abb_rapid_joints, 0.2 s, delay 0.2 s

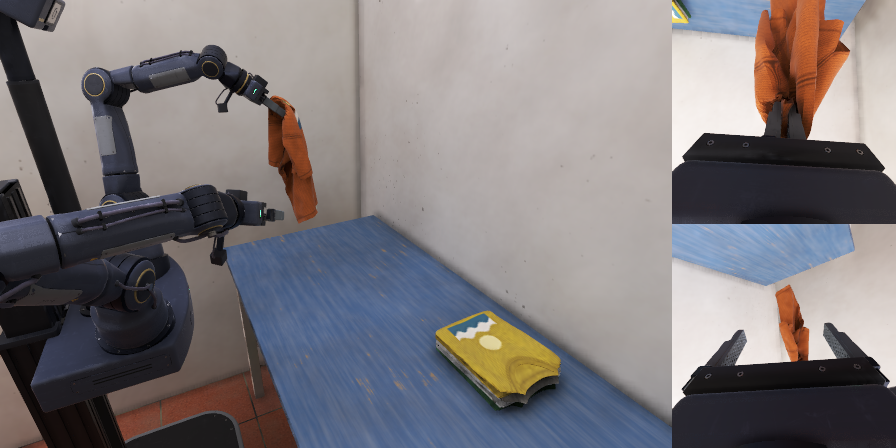R joints -57 -37 -51 130 7 37 -64, 352 -168 393, 51 75 -42, -82 57 0, 110. L joints -35 4 -7 85 -42 56 32, 526 170 557, 77 1 -64, -1 100 0, 7. Torso joints 573. Base. Camera 210 -984 731, 35 84 -42, 92 -40 -4
T_ROB_R: MoveAbsJ [-57.3,-37.1,-51.1,130.1,7.2,36.9,-63.8], vmax, fine, tool0;
T_ROB_R: g_MoveTo 110.0;
T_ROB_L: MoveAbsJ [-35.0,3.8,-6.8,85.2,-42.1,56.1,32.5], vmax, fine, tool0;
T_ROB_L: g_MoveTo 6.9;
Set_torso [573.3];
Set_base [0.0,0.0,0.0];

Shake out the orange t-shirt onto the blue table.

T_ROB_L: MoveAbsJ [-33.7,3.1,-7.0,91.0,-43.7,51.5,35.3], vmax, fine, tool0;
T_ROB_L: g_MoveTo 7.0;
Set_base [0.1,0.2,0.0];
